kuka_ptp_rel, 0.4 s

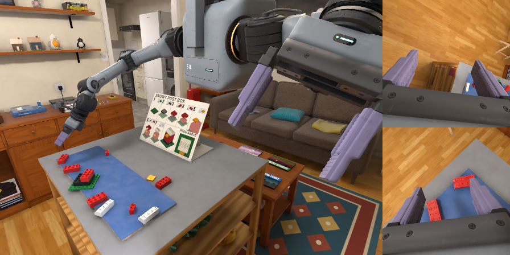R joints 58 64 -80 100 -39 -45 -56, 575 -406 150, 60 -23 -77, -35 -94 0, 79. L joints 77 125 -57 130 -65 15 -44, 325 531 452, 59 -3 -80, 38 -87 32, 94. Torso joints 749. Base. Camera 508 658 551, -46 -80 -38, -86 51 -2

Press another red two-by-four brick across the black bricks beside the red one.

R: PTP_REL {A1 -4.26, A2 -1.78, A3 -3.96, A4 -12.76, A5 15.70, A6 8.92, A7 -12.13}
R: GRIP(79.3)
